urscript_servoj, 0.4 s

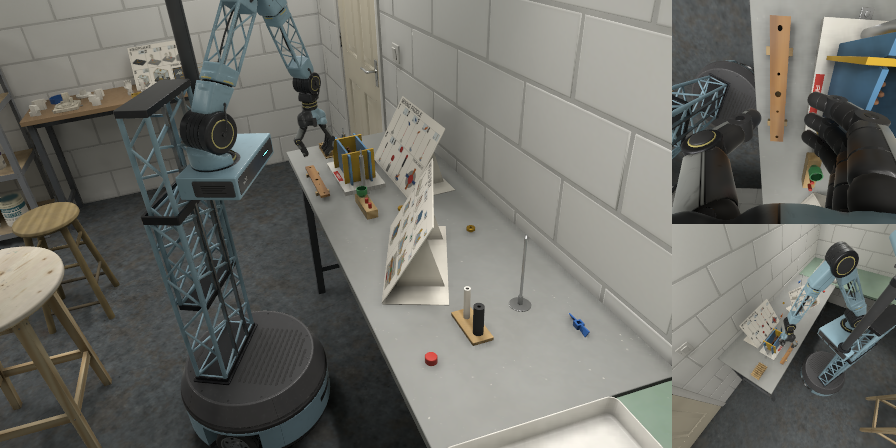R joints -65 30 1 127 -1 22 40, 263 465 156, 0 0 -100, 89 45 0, 59, tips 0 -44 176, 30 39 178, 0 39 178, -30 39 178. Torso joints 644. Base. Camera 855 -1483 1034, -23 82 -52, 97 21 -11
servoj([-1.1398, 0.5313, 0.0198, 2.2167, -0.0165, 0.3926, 0.7010])
rq_move(156)
set_thumb([0.000, -0.044, 0.176])
set_index([0.030, 0.039, 0.178])
set_middle([0.000, 0.039, 0.178])
set_ring([-0.030, 0.039, 0.178])
set_torso([0.644])
set_base([0.000, 0.000, 0.0000])

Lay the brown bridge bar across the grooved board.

servoj([-1.1502, 0.6228, 0.0153, 2.2459, -0.0173, 0.2724, 0.7084])
rq_move(176)
set_thumb([0.000, -0.034, 0.174])
set_index([0.030, 0.034, 0.177])
set_middle([0.000, 0.034, 0.177])
set_ring([-0.030, 0.034, 0.177])
